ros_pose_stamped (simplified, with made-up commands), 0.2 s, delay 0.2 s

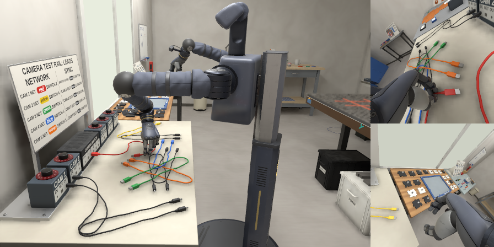R 497 -359 299, 4 6 -100, 82 -58 0, 33, tips 15 22 125, 24 71 125, 6 71 125, -10 40 66, -21 39 60. L 403 174 25, 5 5 -100, 69 -72 0, 1, tips 15 -40 123, 24 -56 125, 6 -56 123, -10 -40 61, -21 -39 56. Base. Camera -194 1179 544, 35 -88 -31, -93 -38 1
right_pose: {position: {x: 0.4975, y: -0.3588, z: 0.2986}, orientation: {x: -0.888, y: -0.459, z: -0.031, w: 0.016}}
right_gripper: {position: 0.0333}
right_thumb: {thumb_x: 0.0151, thumb_y: 0.0224, thumb_z: 0.1246}
right_index: {index_x: 0.0236, index_y: 0.0708, index_z: 0.1252}
right_middle: {middle_x: 0.0060, middle_y: 0.0706, middle_z: 0.1254}
right_ring: {ring_x: -0.0100, ring_y: 0.0398, ring_z: 0.0660}
right_little: {little_x: -0.0208, little_y: 0.0389, little_z: 0.0596}
left_pose: {position: {x: 0.4029, y: 0.1738, z: 0.0251}, orientation: {x: -0.928, y: -0.372, z: -0.033, w: 0.012}}
left_gripper: {position: 0.0015}
left_thumb: {thumb_x: 0.0149, thumb_y: -0.0398, thumb_z: 0.1232}
left_index: {index_x: 0.0237, index_y: -0.0562, index_z: 0.1255}
left_middle: {middle_x: 0.0058, middle_y: -0.0563, middle_z: 0.1234}
left_ring: {ring_x: -0.0096, ring_y: -0.0396, ring_z: 0.0607}
left_little: {little_x: -0.0210, little_y: -0.0393, little_z: 0.0557}
base: {forward: 0.0000, left: 0.0000, turn_left: 0.000}

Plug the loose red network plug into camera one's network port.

right_pose: {position: {x: 0.4969, y: -0.3588, z: 0.2988}, orientation: {x: -0.888, y: -0.459, z: -0.031, w: 0.016}}
right_thumb: {thumb_x: 0.0152, thumb_y: 0.0225, thumb_z: 0.1246}
right_index: {index_x: 0.0236, index_y: 0.0699, index_z: 0.1252}
right_middle: {middle_x: 0.0059, middle_y: 0.0708, middle_z: 0.1254}
right_ring: {ring_x: -0.0101, ring_y: 0.0399, ring_z: 0.0667}
right_little: {little_x: -0.0206, little_y: 0.0391, little_z: 0.0595}
left_pose: {position: {x: 0.4277, y: 0.1975, z: 0.0468}, orientation: {x: -0.929, y: -0.368, z: -0.033, w: 0.012}}
left_gripper: {position: 0.0266}
left_thumb: {thumb_x: 0.0150, thumb_y: -0.0267, thumb_z: 0.1238}
left_index: {index_x: 0.0233, index_y: -0.0678, index_z: 0.1255}
left_middle: {middle_x: 0.0062, middle_y: -0.0680, middle_z: 0.1255}
left_ring: {ring_x: -0.0097, ring_y: -0.0402, ring_z: 0.0644}
left_little: {little_x: -0.0215, little_y: -0.0393, little_z: 0.0587}
base: {forward: 0.0001, left: 0.0000, turn_left: 0.000}
